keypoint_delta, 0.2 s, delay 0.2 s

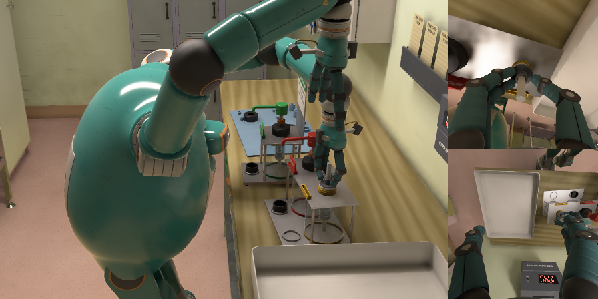R 201 419 1059, 0 100 0, -13 0 99, 126, tips 0 -75 146, 12 74 147, -12 74 147. L 259 685 1271, 0 100 -1, 36 -1 -93, 25, tips 0 22 146, 12 -21 146, -12 -21 146. Base. Camera 868, 0 43 90, 100 0 0

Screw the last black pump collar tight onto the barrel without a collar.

R500500500 L499462500502501496498501504t500500500i500500500m500500500 B500500500
